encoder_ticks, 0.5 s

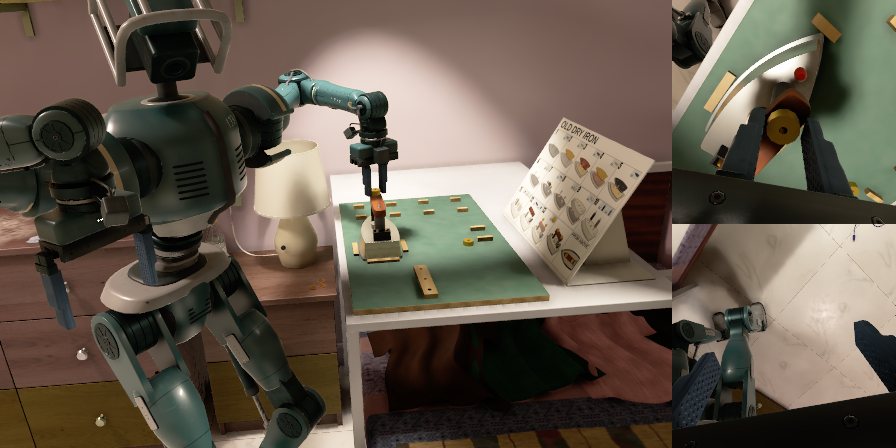R joints 10 107 10 123 -65 97 -145, 307 -370 275, 0 0 -100, 0 -100 0, 110. L joints 79 117 -79 136 -86 87 170, 217 433 147, 0 0 -100, 48 88 0, 31. Torso joints 387. Base. Camera 901 -714 603, -53 76 -38, 83 56 -6
2159,3262,2167,3451,1310,3155,398,110,2943,3384,1147,3599,1070,3037,3987,31,387,0,0,2048

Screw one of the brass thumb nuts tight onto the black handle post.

2158,3263,2168,3451,1310,3155,398,110,2944,3384,1147,3599,1070,3037,3987,15,387,0,0,2048
